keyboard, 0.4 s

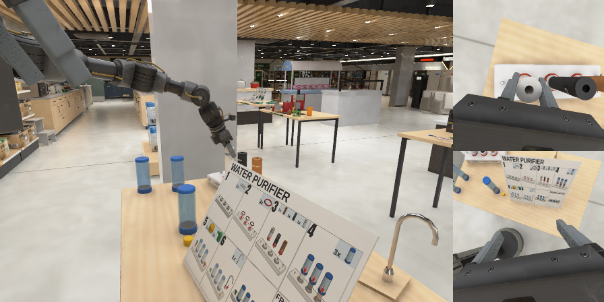R -189 -5 310, 32 86 39, 78 0 -63, 110. L 20 328 1184, 43 89 17, 36 0 -93, 38. Base. Camera 480, 0 26 97, 100 0 0

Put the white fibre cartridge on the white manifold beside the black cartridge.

L> f2 s1 x16
